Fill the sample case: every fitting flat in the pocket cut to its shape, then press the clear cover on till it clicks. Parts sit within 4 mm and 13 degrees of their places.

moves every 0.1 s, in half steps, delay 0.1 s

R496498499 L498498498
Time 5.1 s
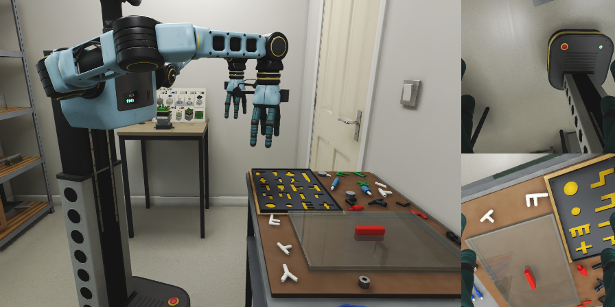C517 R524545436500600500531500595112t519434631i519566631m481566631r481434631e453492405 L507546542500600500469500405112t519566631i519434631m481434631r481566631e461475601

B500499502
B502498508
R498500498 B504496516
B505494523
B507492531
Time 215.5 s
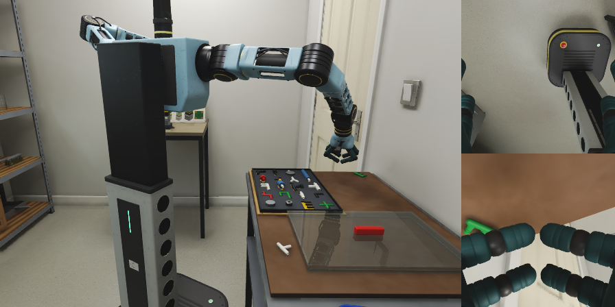C517 R613591522519593531415499553003t519490609i519509609m481510609r481491609e557500456 L418536620500600500587500450112t519566631i519434631m481434631r481566631e351464588

R605500520503588493500
R592506519503572493500
R576512515501556494500
R550520510501538494500
R529522505499522496500
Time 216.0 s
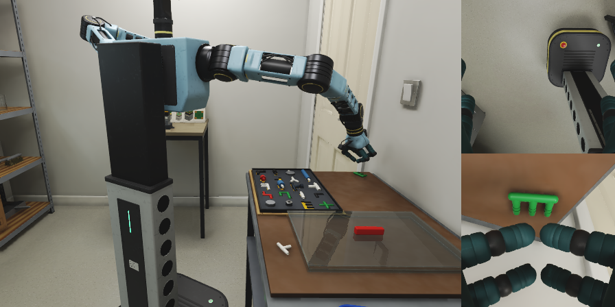C517 R633592526535592518455499589003t519490609i519509609m481510609r481491609e562506469 L419536620500600500587500450112t519566631i519434631m481434631r481566631e351464588

R512518500
hold
hold
hold
hold
hold
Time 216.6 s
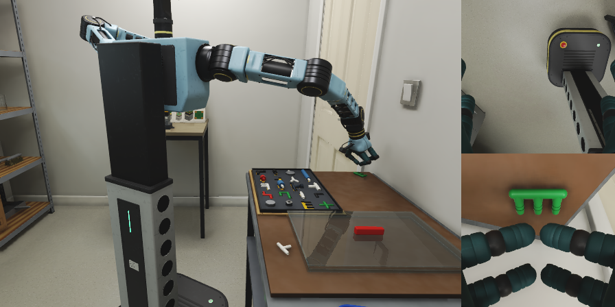C517 R636595526537591516461500592003t519490609i519509609m481510609r481491609e563509474 L418536620500600500587500450112t519566631i519434631m481434631r481566631e351464588

hold
R496498501
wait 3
R502504502
R509510503500502500500
R513520504e503508532
R517526503e502514536
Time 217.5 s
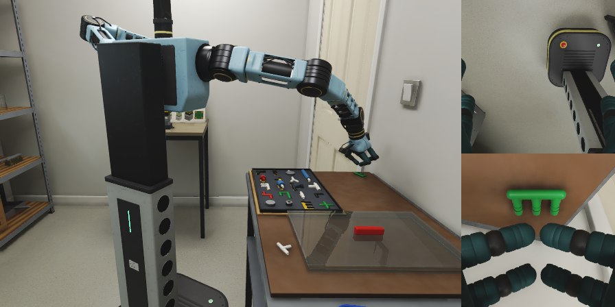C517 R636596527537592516461500592003t519490609i519509609m481510609r481491609e563510475 L418536620500600500587500450112t519566631i519434631m481434631r481566631e351464588

R515530506
R513530504
R507530503
R504526499
R500520500
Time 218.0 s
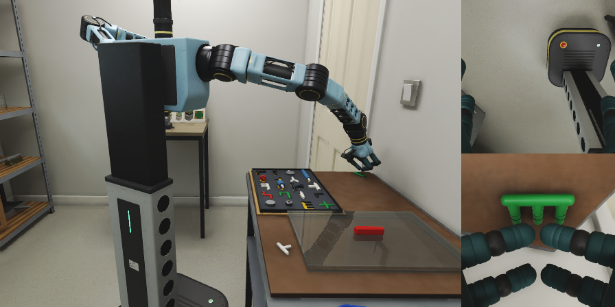C517 R639602528537592515462500592003t519490609i519509609m481510609r481491609e564513482 L419536620500600500587500450112t519566631i519434631m481434631r481566631e351464588

R498514498
hold
hold
hold
hold
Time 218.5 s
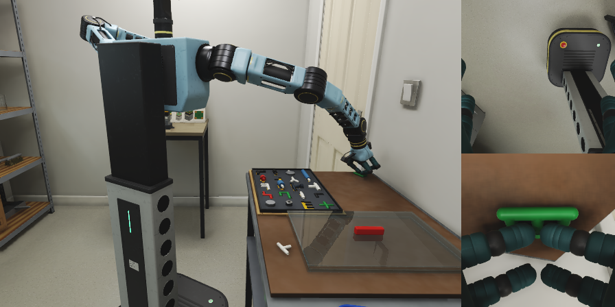C517 R639605528537592515462500592003t519490609i519509609m481510609r481491609e563515484 L418536620500600500587500450112t519566631i519434631m481434631r481566631e351464588

Rt500505500i500495500m500496500r500505500
hold
Rm500495500
R498494498t500501498i500498498m500499499r500501499
R500490498t500503496i500494495m500497497r500504496
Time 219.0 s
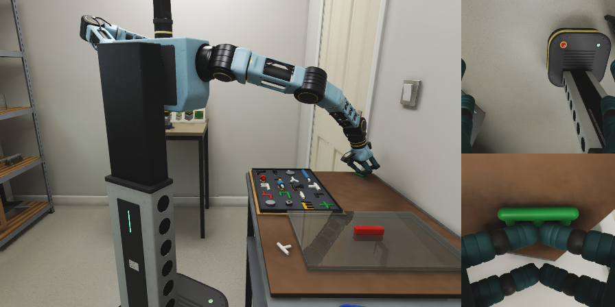C517 R639605528537592515462500592000t519493610i519508610m481507609r481494610e563515483 L418536620500600500587500450112t519566631i519434631m481434631r481566631e351464588

R500482498t500505495i500492493m500494495r500507494
R498472498i500492493m500494495
R495462497t500506496i500491493m500494495
R486450490498502502500r500506495
R476436476497502507500
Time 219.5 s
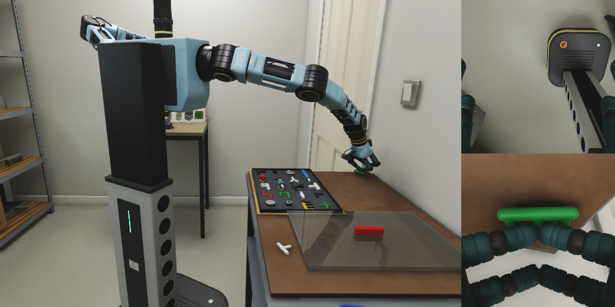C517 R639601528537592515462500592000t519492609i519508610m481506608r481495608e564513481 L419536620500600500587500450112t519566631i519434631m481434631r481566631e351464588

R456430457494504513500
R434434432492506522500
R411450410491508528500
R394472390489510530500
R384488380491512530500
